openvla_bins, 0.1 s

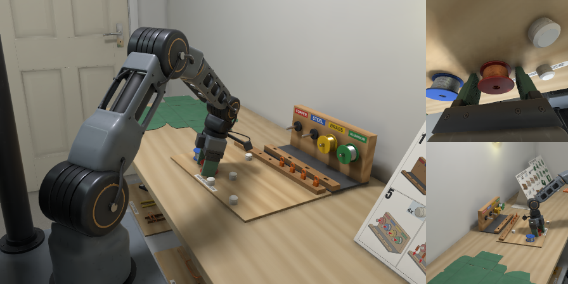R -20 72 1150, -26 91 31, 18 36 -91, 66. Base. Camera 1314, 2 -93 -37

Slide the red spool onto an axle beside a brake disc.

128 128 128 128 128 128 71 128 128 128
